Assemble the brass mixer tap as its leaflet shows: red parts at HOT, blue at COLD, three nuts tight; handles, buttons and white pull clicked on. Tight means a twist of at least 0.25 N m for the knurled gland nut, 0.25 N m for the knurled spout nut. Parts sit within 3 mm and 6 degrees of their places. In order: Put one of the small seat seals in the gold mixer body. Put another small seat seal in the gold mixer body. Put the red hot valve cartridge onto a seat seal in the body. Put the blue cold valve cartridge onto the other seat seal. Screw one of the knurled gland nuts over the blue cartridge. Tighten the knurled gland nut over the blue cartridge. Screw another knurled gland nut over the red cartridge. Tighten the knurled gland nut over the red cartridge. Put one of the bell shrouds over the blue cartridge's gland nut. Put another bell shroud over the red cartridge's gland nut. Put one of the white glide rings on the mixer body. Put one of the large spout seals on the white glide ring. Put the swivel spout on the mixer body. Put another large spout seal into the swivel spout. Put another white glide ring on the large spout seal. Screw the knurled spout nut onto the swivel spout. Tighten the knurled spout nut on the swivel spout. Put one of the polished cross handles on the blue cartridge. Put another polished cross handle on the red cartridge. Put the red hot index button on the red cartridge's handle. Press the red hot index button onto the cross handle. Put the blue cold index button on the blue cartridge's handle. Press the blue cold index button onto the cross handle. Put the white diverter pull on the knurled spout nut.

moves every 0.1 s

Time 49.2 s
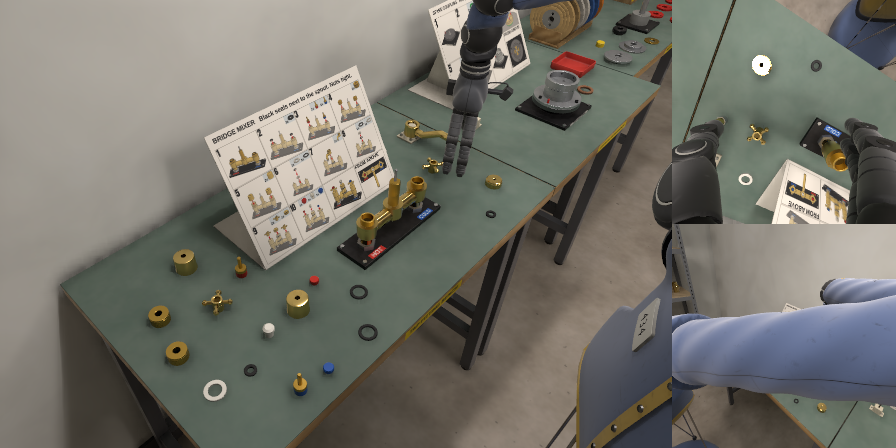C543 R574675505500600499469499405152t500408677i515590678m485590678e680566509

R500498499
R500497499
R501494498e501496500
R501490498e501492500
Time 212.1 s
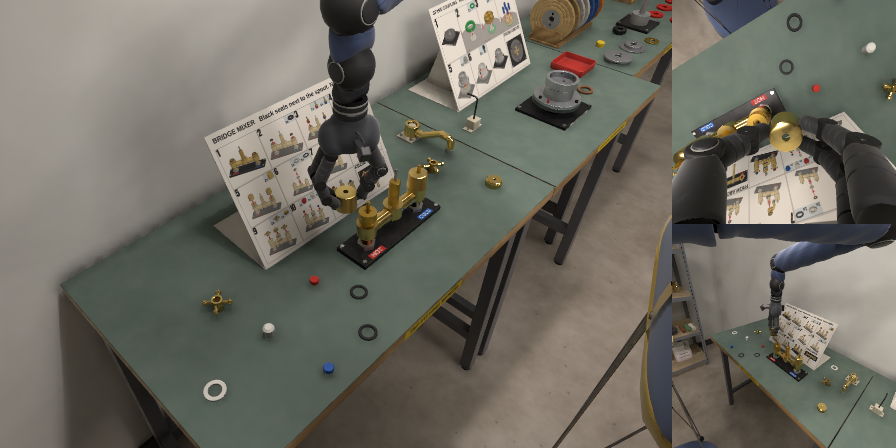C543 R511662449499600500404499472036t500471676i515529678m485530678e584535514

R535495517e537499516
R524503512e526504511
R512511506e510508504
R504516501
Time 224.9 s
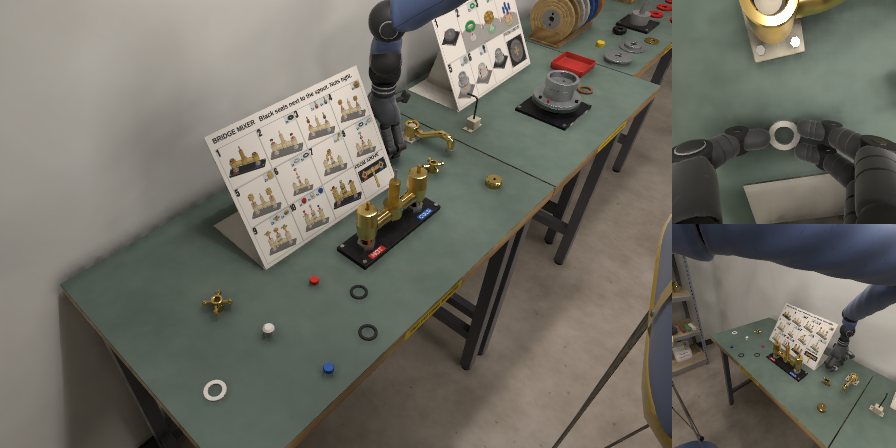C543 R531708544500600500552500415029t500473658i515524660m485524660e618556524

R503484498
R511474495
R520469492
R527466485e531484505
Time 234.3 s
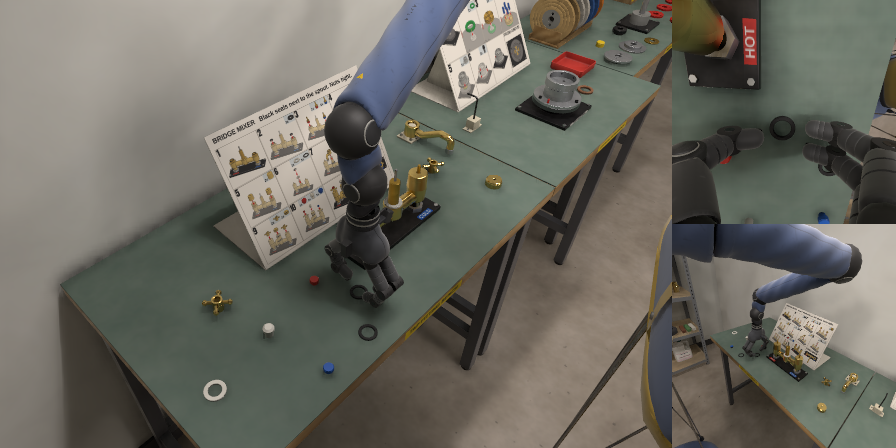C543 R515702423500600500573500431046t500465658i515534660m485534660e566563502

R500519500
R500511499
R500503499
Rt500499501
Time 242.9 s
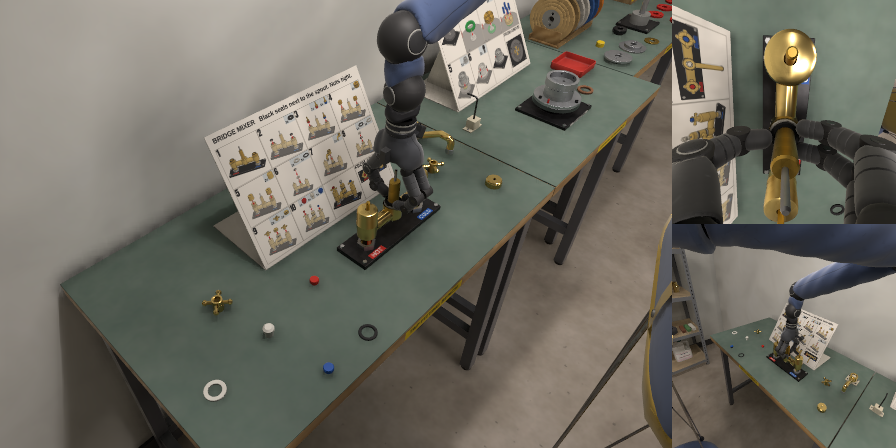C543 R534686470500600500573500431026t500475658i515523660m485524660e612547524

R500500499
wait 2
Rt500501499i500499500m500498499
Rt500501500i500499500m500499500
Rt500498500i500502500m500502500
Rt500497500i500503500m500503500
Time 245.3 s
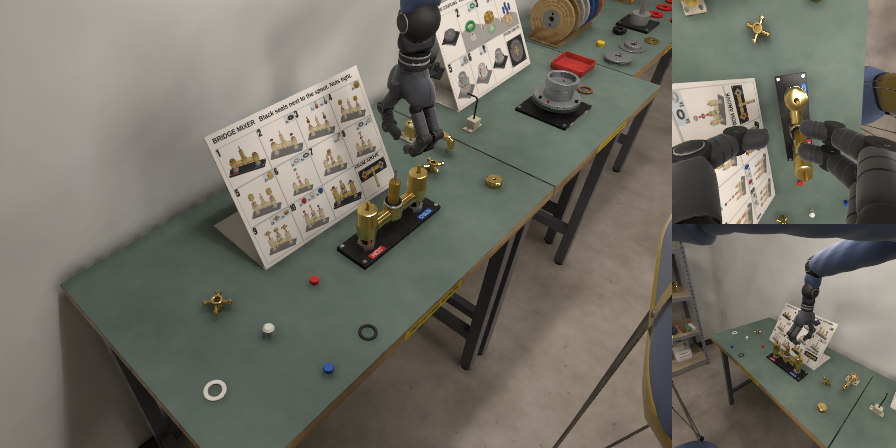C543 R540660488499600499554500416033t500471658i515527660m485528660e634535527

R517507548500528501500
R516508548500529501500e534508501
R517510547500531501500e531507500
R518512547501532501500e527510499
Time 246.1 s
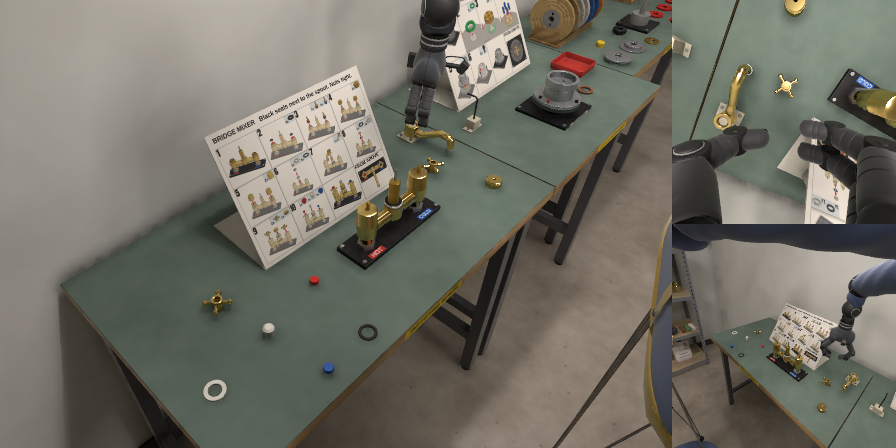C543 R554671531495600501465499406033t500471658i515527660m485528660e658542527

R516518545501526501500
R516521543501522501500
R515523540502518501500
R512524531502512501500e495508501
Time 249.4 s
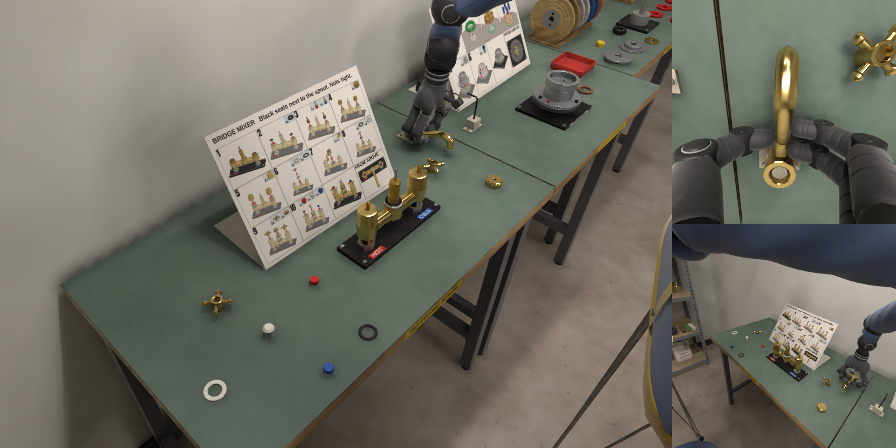C543 R561703555495600504431499427015t500478659i515515660m485515660e653553527

Rt500503499i500498499m500498499
Rt500512495i500494496m500495496
Rt500517491i500488493m500489493
Rt500517491i500487493m500487493
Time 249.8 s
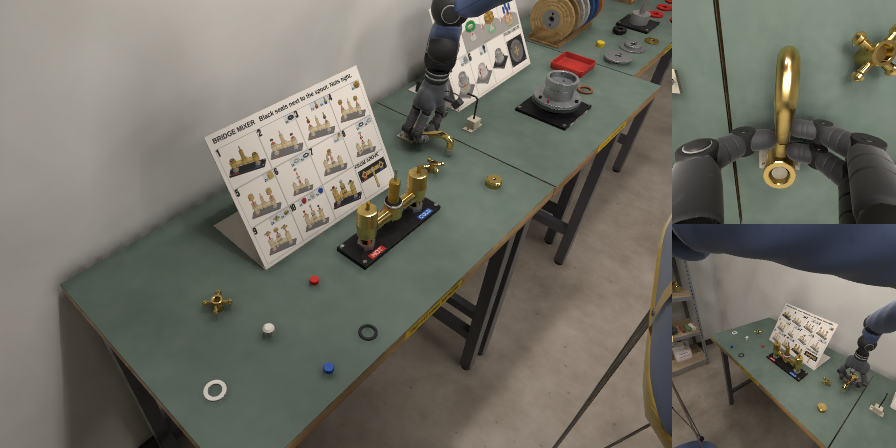C543 R561704555495600504431499427011t500481658i515515659m485514659e653553527

R500496499500500499500t500516491i500485493m500486493
R500492499498500498500
R500489499497500497500
R500486499497500497500
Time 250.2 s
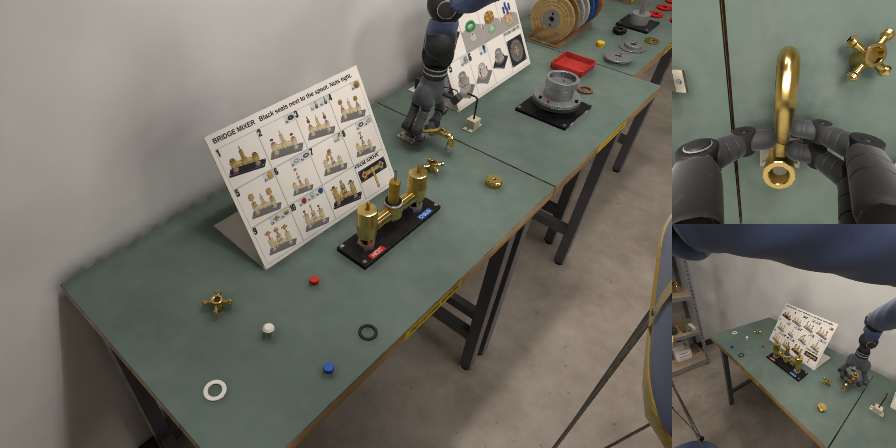C543 R561701555498600502432499427010t500481658i515514660m485513660e651553527

R500483498498500498500
R501478498
R501472497499500499500
R499469494
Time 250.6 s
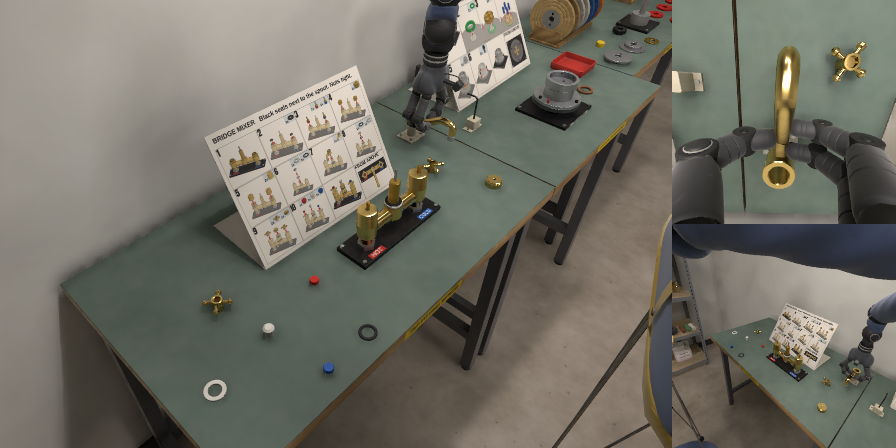C543 R561692555499600500431499427010t500481658i515514660m485513660e653550527

R497469484
R494469471
R492471460500499499500e502490500
R490473454e498490501
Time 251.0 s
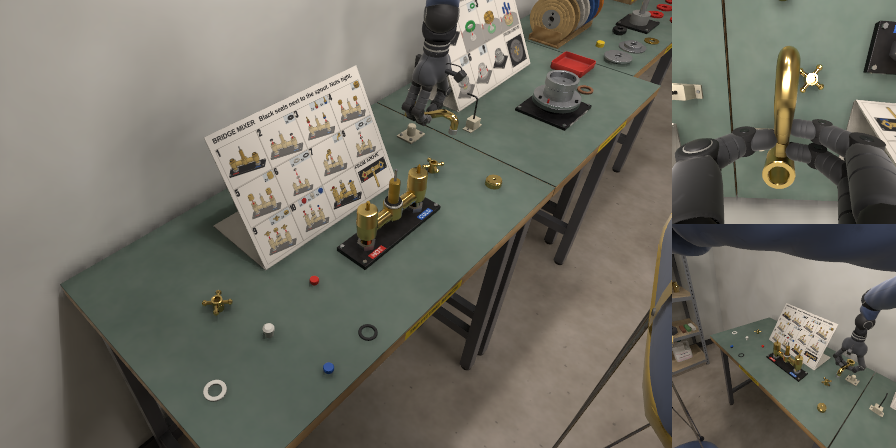C543 R558679542499600501432500427010t500481658i515514660m485513660e657546527

R489475450499499499500
R489477449
R489480449499499500500
R489481448499498500500e489496500
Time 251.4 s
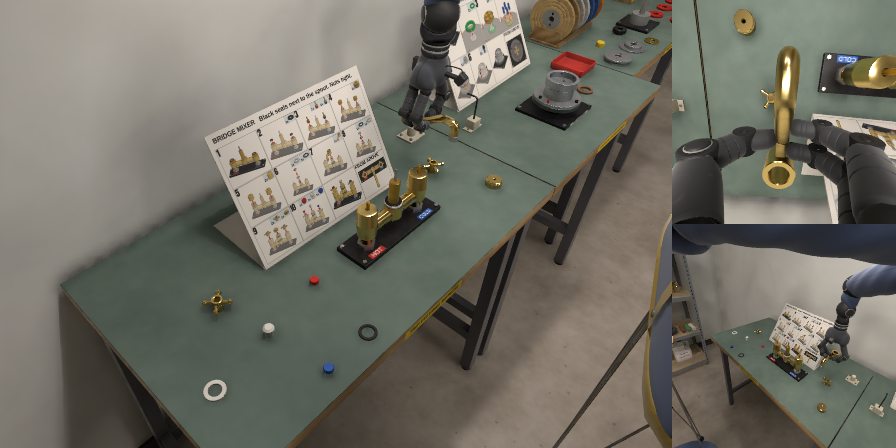C543 R554671520499600501433499426010t500481658i515514660m485513660e656543527

R489482447e485494501
R489482447499499499500e481494501
R489483447499498499500
R488484447
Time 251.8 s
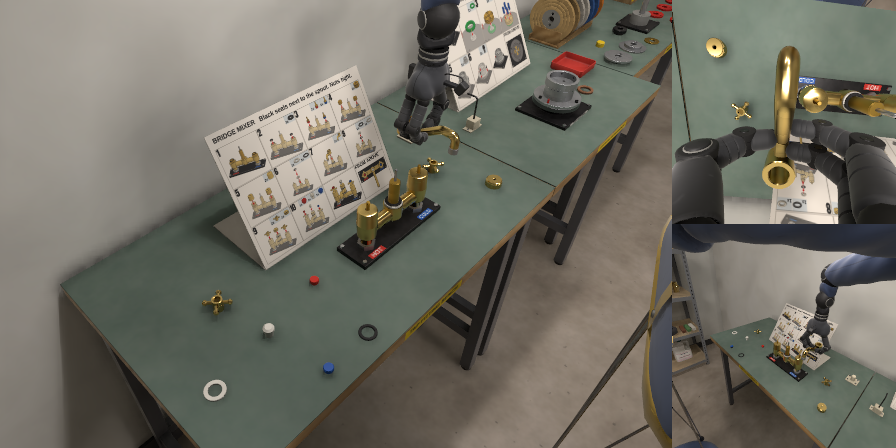C543 R550665501499600501435500424010t500481658i515514660m485513660e649541527

R489485447499499499500
R489486447e471494500
R489487447499499500500e470494499
R489489449e467497497
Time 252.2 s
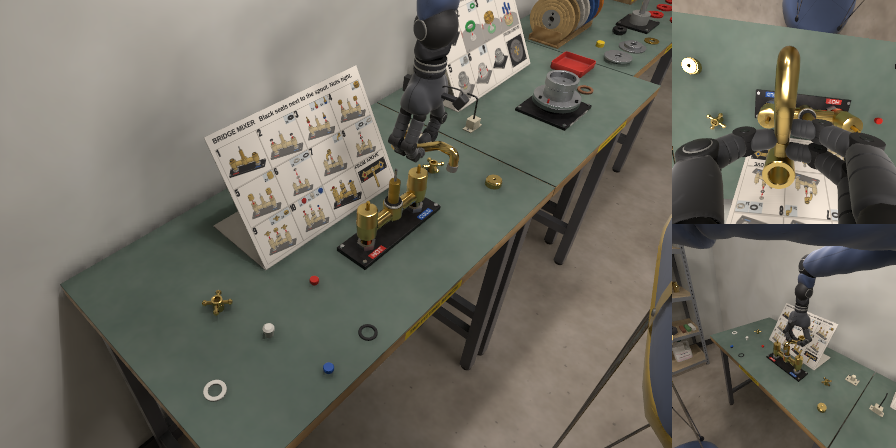C543 R545659478499600501436500423010t500481658i515514660m485513660e635538527

R491493454499499499500e468500497
R493497463e473499497
R496505476
R499513488
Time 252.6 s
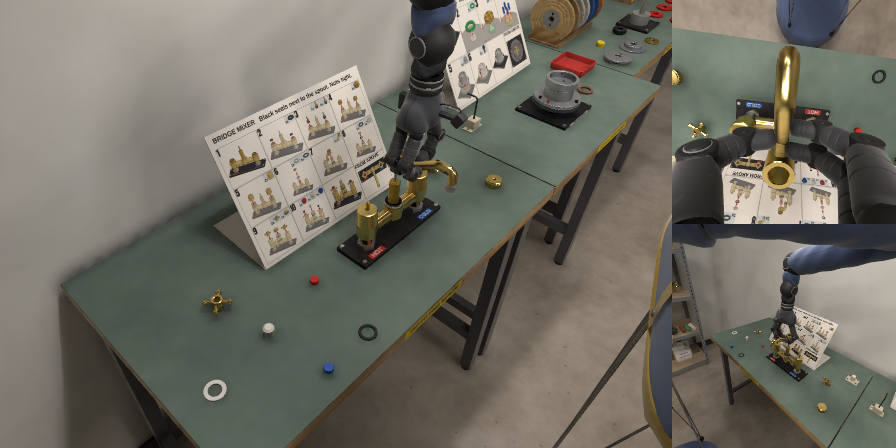C543 R542660462499600501436500423010t500481658i515514660m485513660e622538525

R500517497
R501517499
R501512498t500516490i500485491m500488494
R500504498
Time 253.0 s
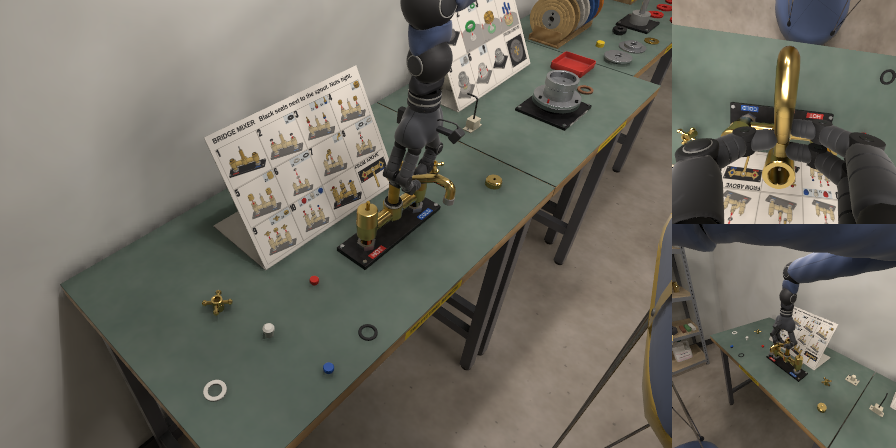C543 R542667462499600500436500423010t500481658i515514660m485513660e620543525

hold
hold
hold
hold
hold
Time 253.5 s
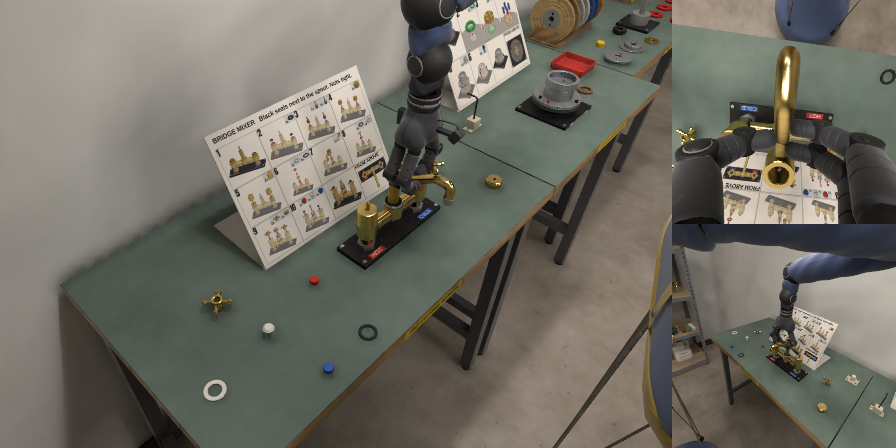C543 R542667462499600500436499423010t500481658i515514660m485513660e620543525

R501498499
hold
R501497499
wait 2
R501499498502498499500
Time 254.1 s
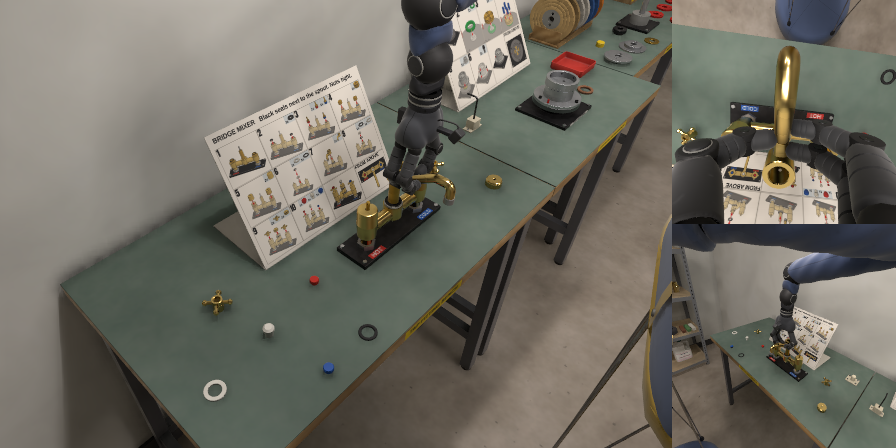C543 R542667462499600500437500423010t500481658i515514660m485513660e621543525

R500501499504497498500
R500502498504498498500
R500503498
R501503499
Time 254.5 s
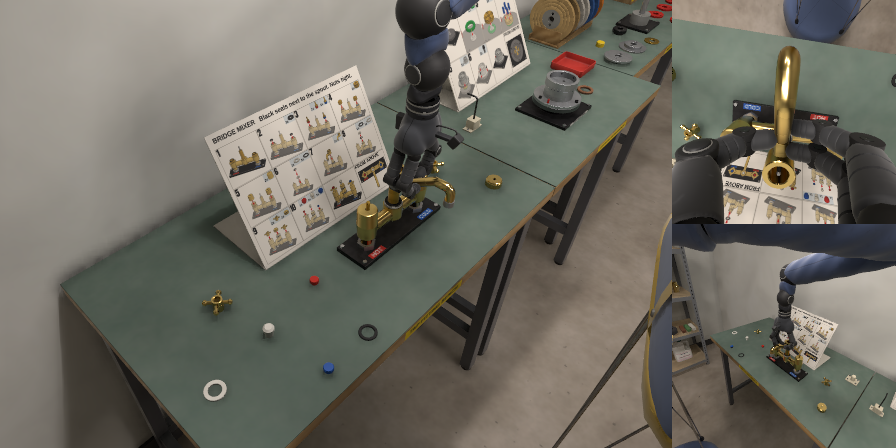C543 R542670462501600505439504421010t500481658i515514660m485513660e616543524

R501504499
R500507498
R500511498e500506501
R500514498
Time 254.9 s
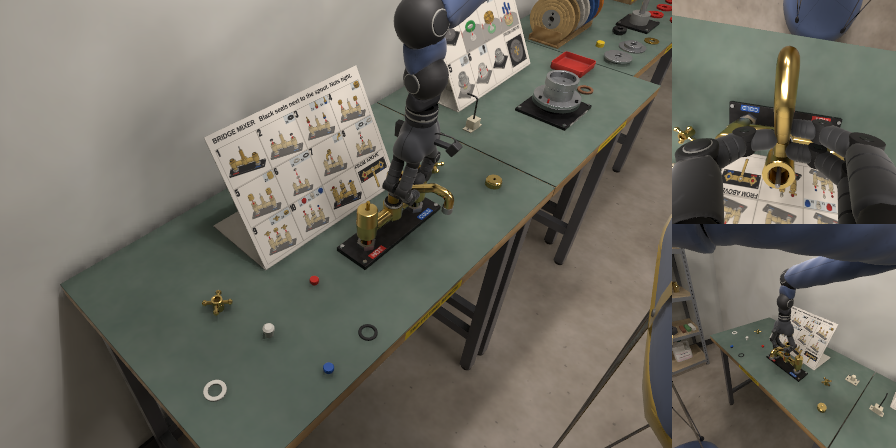C543 R542673462501600505439504421010t500481658i515514660m485513660e615545524

R501515499
R501512499
R501509498
R501508498
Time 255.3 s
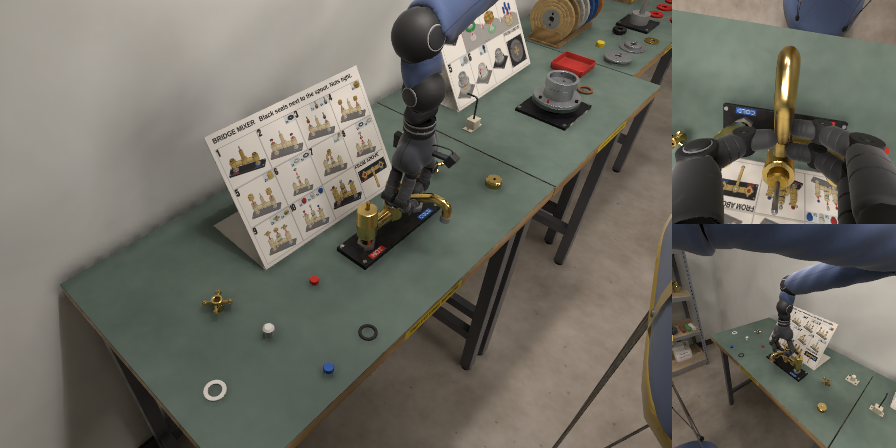C543 R542680462501600505439504421010t500481658i515514660m485513660e613549524

R502507499
R502503499
hold
hold
hold
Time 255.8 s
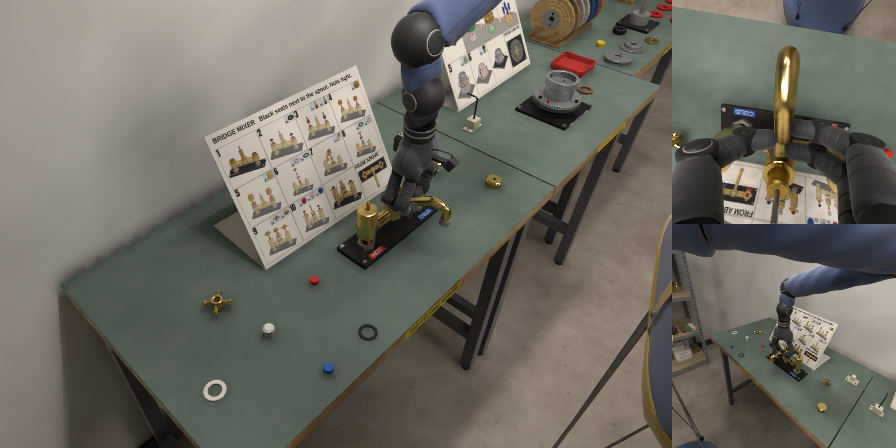C543 R542682462501600505439504421010t500481658i515514660m485513660e613550524

R501499498t500509496i500492496m500494498
Rt500499500i500499500m500499500
R501499499500500500500t500498500i500501500m500501500
Rt500497500i500502500m500503500
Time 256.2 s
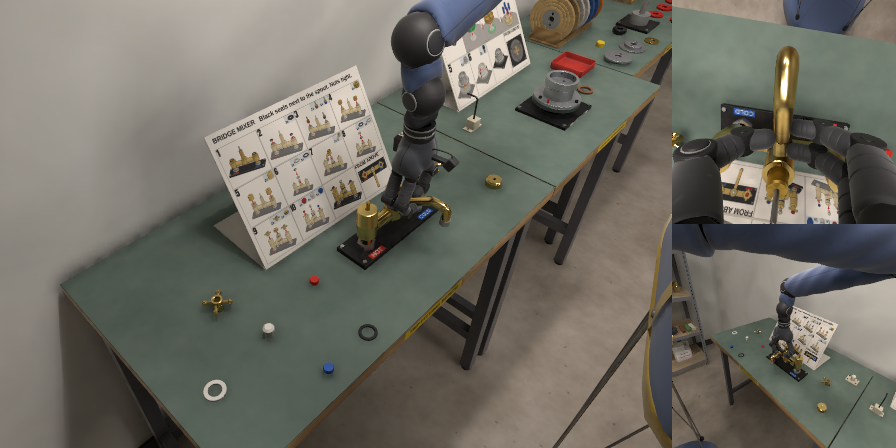C543 R542682462501600505439504421014t500478659i515515661m485514660e613550524

Rt500497500i500504500m500504500
Rt500493501i500510499m500510500
R501499498t500486500i500517499m500520500
Rt500489500m500517500
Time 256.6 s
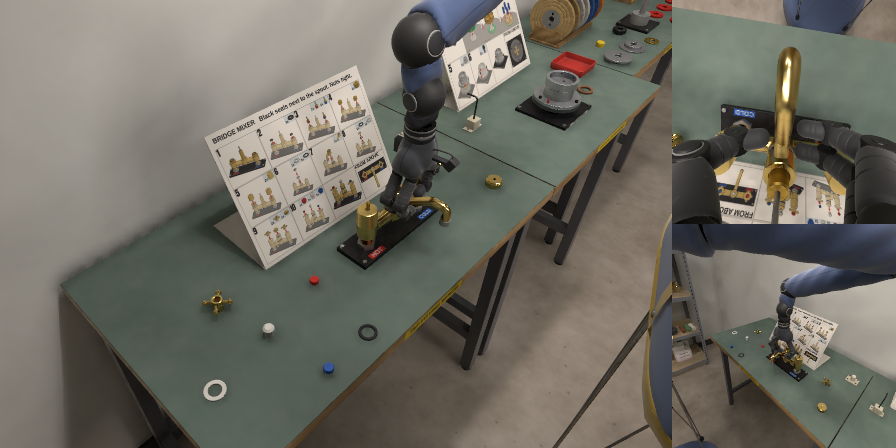C543 R542683462501600504439504421036t500469659i515527660m485528660e614551524

Rm500510500
hold
R500493499e504495502
R500482499e506488503
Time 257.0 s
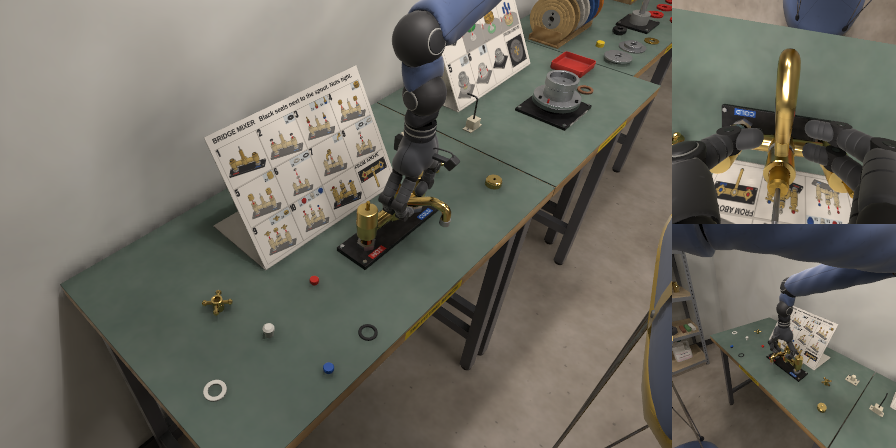C543 R542681462501600504439504421046t500464659i515533660m485534660e614550524

R500472497e507486503
R499466494500499500500e505484502
R496468488e497485499
R492475479500499500500e486487497
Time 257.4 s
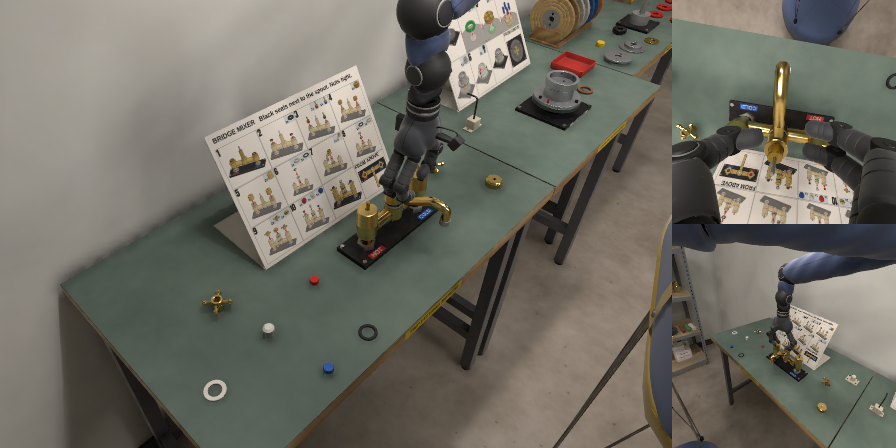C543 R541669460500600504440503420046t500464659i515534660m485534660e614543524

R488485468500498500500
R484494458499497499500
R483505453499497499500
R482510452499497500500e453511484
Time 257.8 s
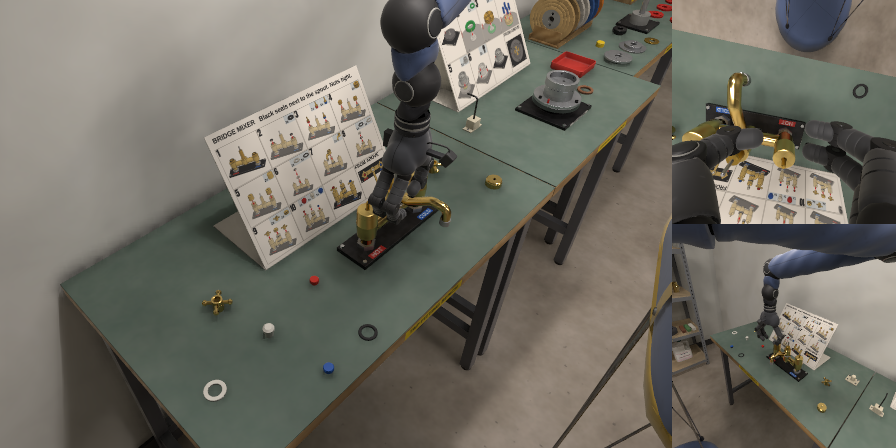C543 R534667441501600503443503418046t500464659i515534660m485534660e597543519

R483514452499496500500e454512483
R484516453499496500500e456515481
R484519455499496501500e460519480
R484522455498497501500e462523477
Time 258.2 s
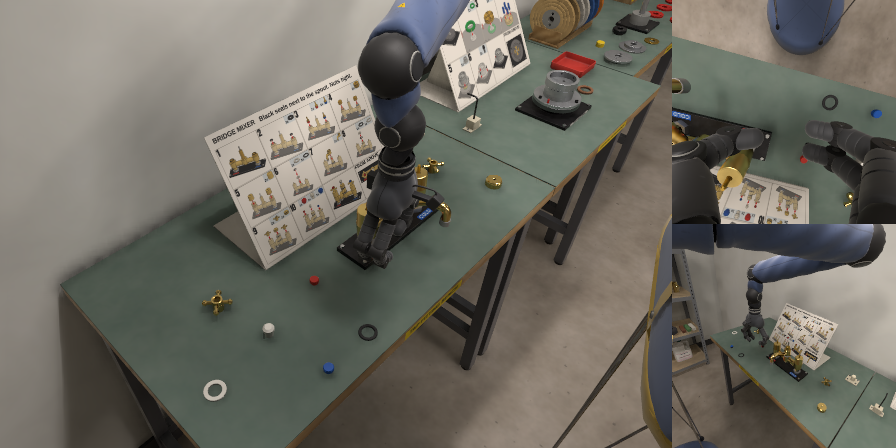C543 R527676421500600502448502415046t500465659i515534660m485534660e575549509

R485524456498497500500e464523477
R485525458499497500500
R486528461499497501500
R487531464499497501500
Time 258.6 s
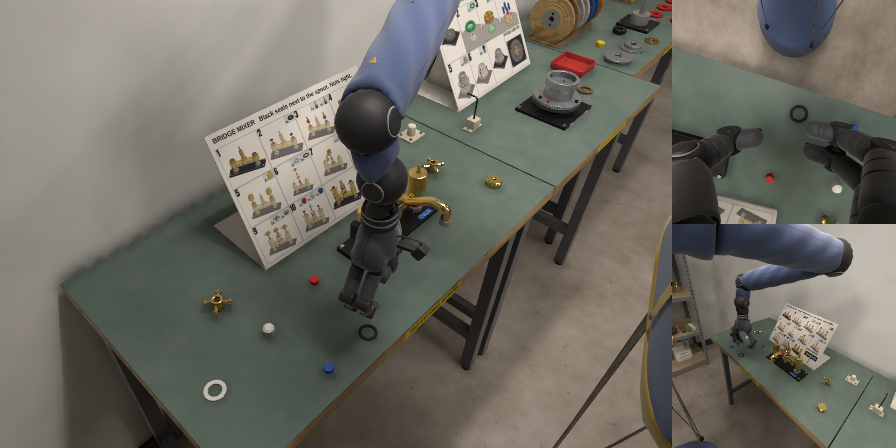C543 R520688404501600501452501413046t500465659i515534660m485534660e558559497

R491530472
R495525483
R498516492e498512496
R500506497e501503500
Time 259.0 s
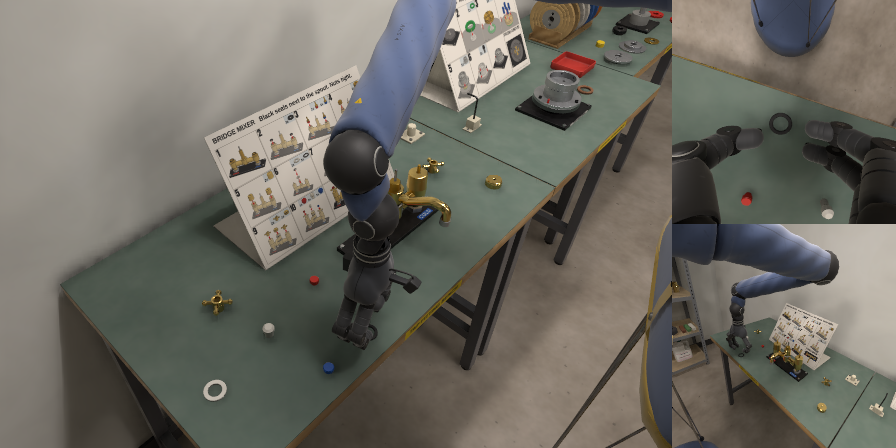C543 R518698397501600500452501412046t500465659i515534660m485534660e552569490

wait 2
R500499499
R500499499
hold
R500499499
hold
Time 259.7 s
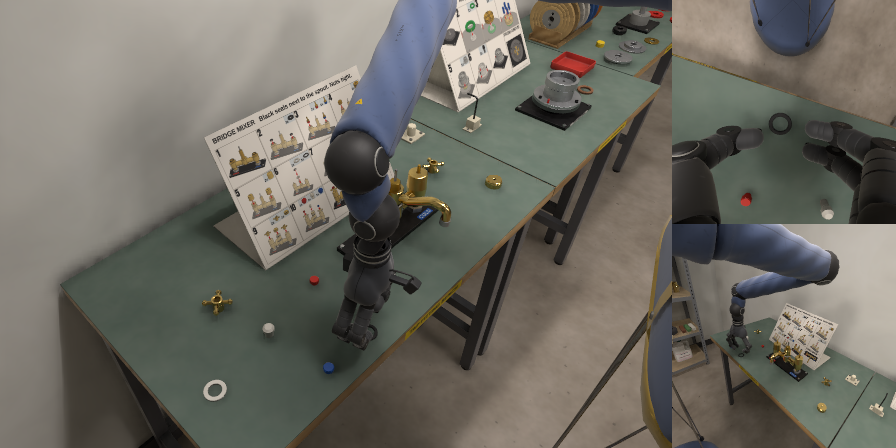C543 R518698397500600500452500412046t500465659i515534660m485534660e552569490

hold
hold
R501510500
R502521502
R502524501
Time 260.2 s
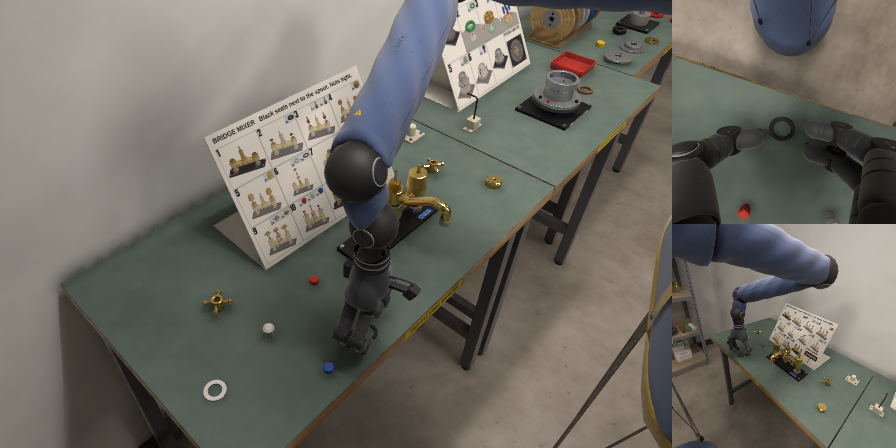C543 R518704398500600500452500412046t500465659i515534660m485534660e553572490

R501519500
R501511499
hold
hold
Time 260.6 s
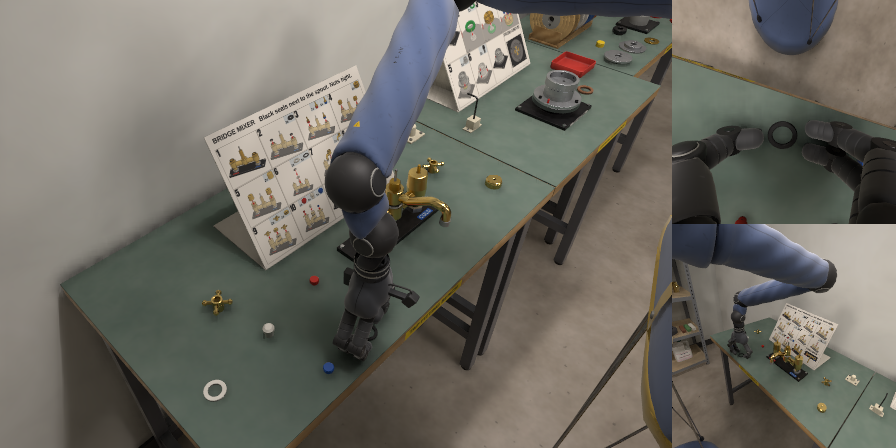C543 R518708398500600500452500412046t500465658i515533659m485533659e553576490

Rt500502500i500499500m500499500
R501501499t500503500i500498500m500498500
hold
Rt500503499i500496500m500496500
hold
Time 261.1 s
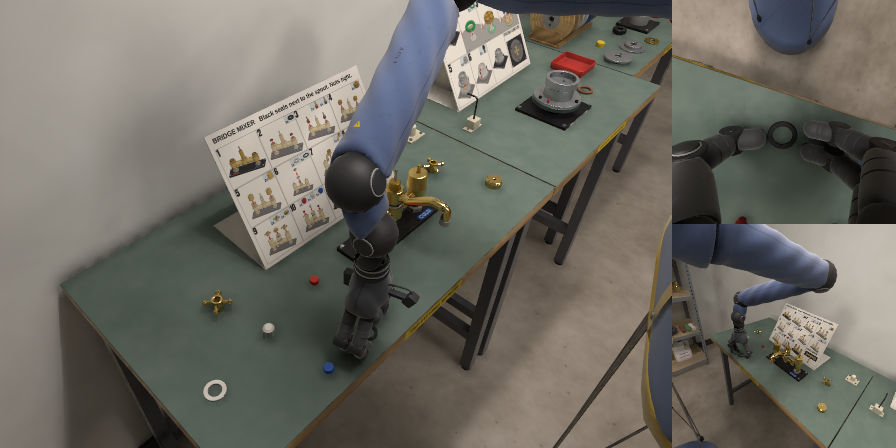C543 R518708398500600500452500412041t500467658i515531659m485531659e554576490

hold
Rt500502500i500498500m500498500
hold
Ri500498500m500498500
Rt500502500
hold
Ri500499500m500499500
Rt500501500i500498500m500498500
hold
Rt500501500
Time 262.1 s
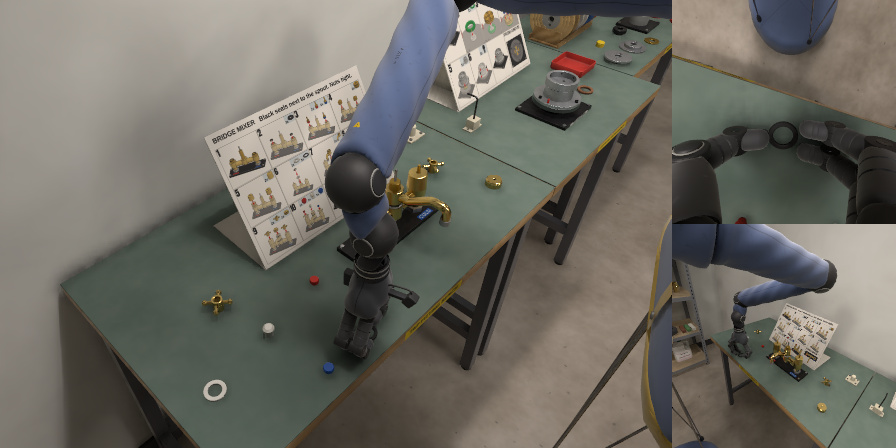C543 R518708398500600500452500412032t500471657i515526659m485526659e554576490

Rt500502501
Ri500499501m500499501
hold
Rt500501500i500498500m500498500
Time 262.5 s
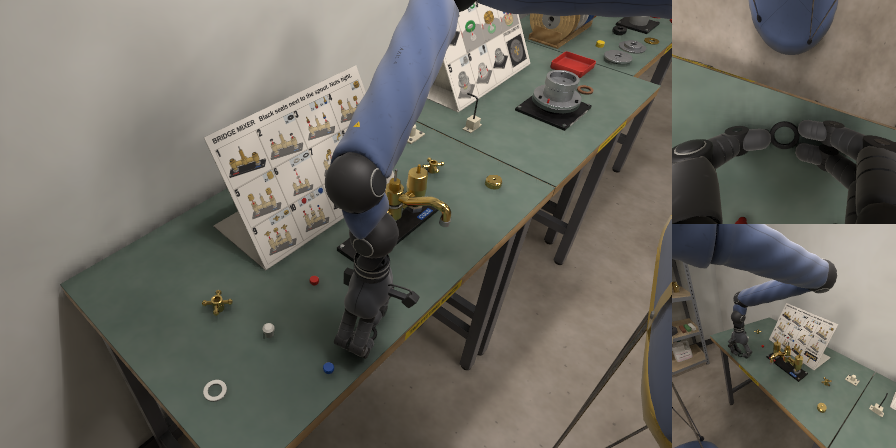C543 R518708398500600500452500412030t500473658i515525659m485525659e554576490

Rt500502500i500498500m500498500
hold
hold
Ri500498500m500499500
hold
hold
Rt500502500m500498500
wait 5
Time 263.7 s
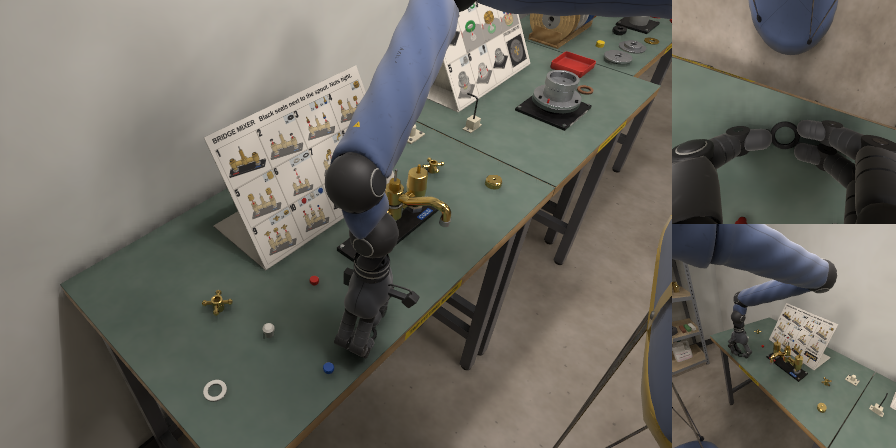C543 R518708398500600500452500412027t500474658i515524659m485524659e554576490

R501493499
R502485500e501488505
R507475505500499500500i500497500
R512468511500498500500
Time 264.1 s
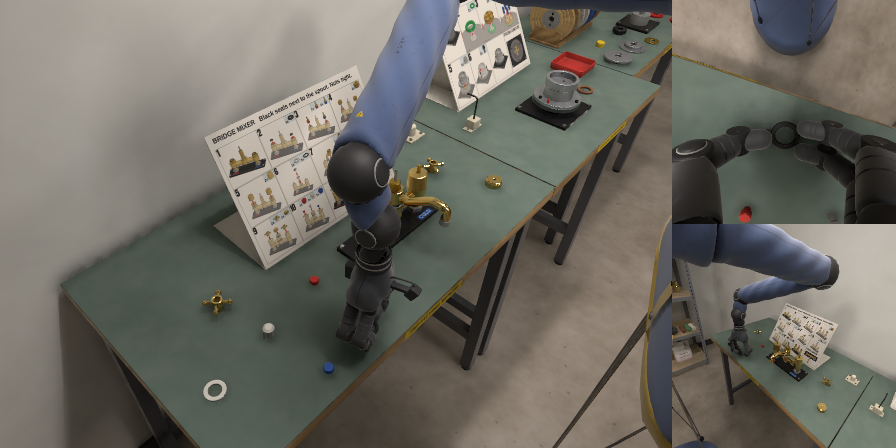C543 R519702400500600500453500412027t500474658i515524660m485523659e554571492

R518465520500497500500t500503499
R521465527500496500500i500497499m500498500e530471528
R521466532500496500500
R520467535500495499500m500497499
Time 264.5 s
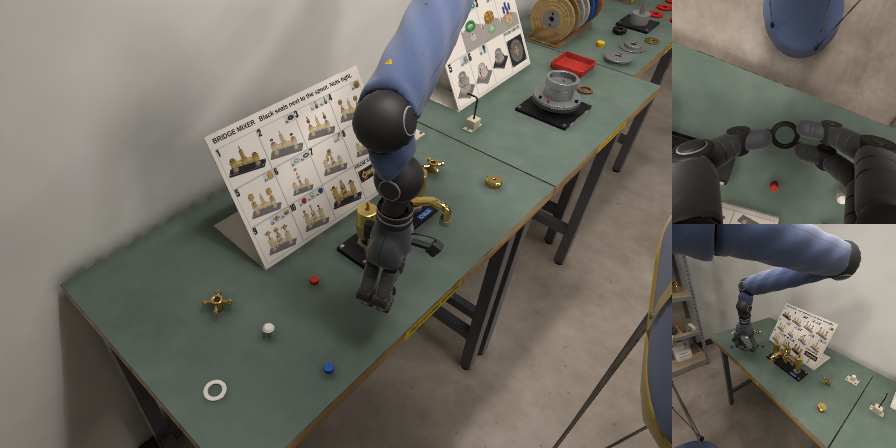C543 R528687411499600500458499409026t500475658i515524660m485523660e567559503

R518469537500495499500
R515470538501495499500e543473526
R513471540501494499500e544473523
R511471541500494499500e549476523
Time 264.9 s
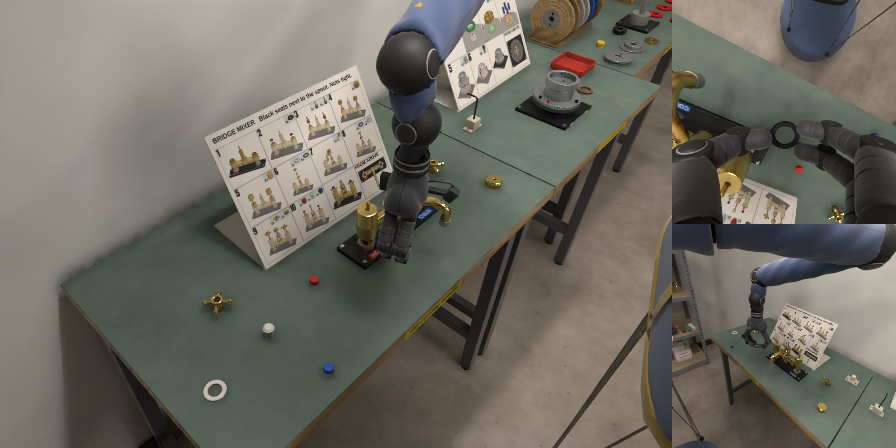C543 R534674429499600500465500406026t500474658i515524660m485523660e586548515

R509473542500495499500e548478519
R506474544501495500500
R502476545501495500500
R500479545501496499500
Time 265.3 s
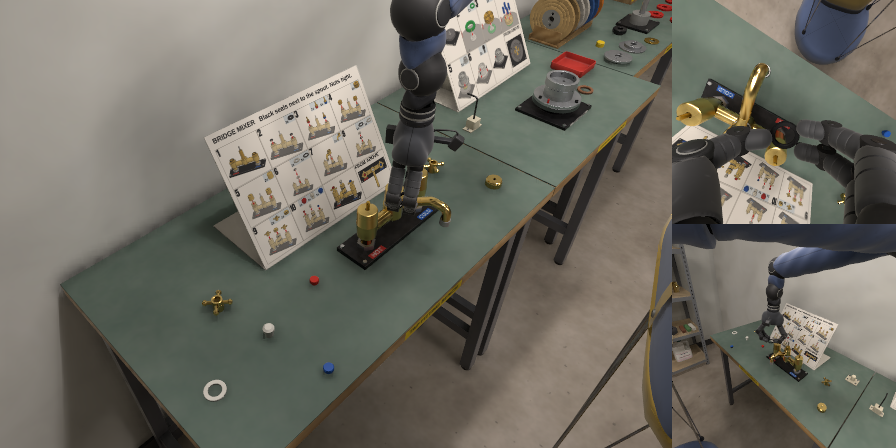C543 R537663449499600499473499404026t500474658i515524660m485523660e606539522

R496483545501497499500
R494489542501498500500e527493505
R494500531501499500500e516498503
R496509519
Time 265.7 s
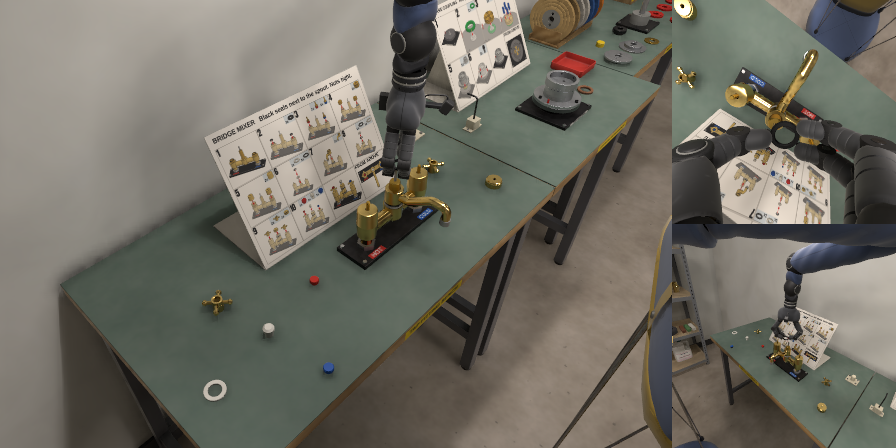C543 R535660467500600500477500403026t500474658i515524660m485523660e617536525

R497515508
R499518502
R501519499
R501516499
